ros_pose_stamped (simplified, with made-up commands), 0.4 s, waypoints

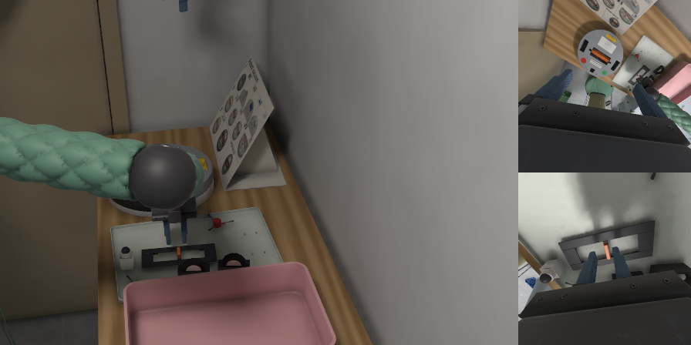R 620 -245 840, 0 1 -100, 93 -37 0, 28. L 795 84 1348, 0 0 -100, 0 -100 0, 110. Camera 50 -1668 1921, 43 75 -50, 87 -50 0
right_pose: {position: {x: 0.6196, y: -0.2449, z: 0.8403}, orientation: {x: -0.828, y: -0.561, z: -0.003, w: 0.002}}
right_gripper: {position: 0.0284}
left_pose: {position: {x: 0.7953, y: 0.0837, z: 1.3479}, orientation: {x: -1.000, y: 0.000, z: 0.000, w: 0.001}}
left_gripper: {position: 0.1100}

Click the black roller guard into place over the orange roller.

right_pose: {position: {x: 0.6177, y: -0.2544, z: 0.8338}, orientation: {x: -0.828, y: -0.561, z: -0.001, w: 0.000}}
left_pose: {position: {x: 0.7961, y: 0.0845, z: 1.3473}, orientation: {x: -1.000, y: 0.000, z: 0.001, w: 0.002}}
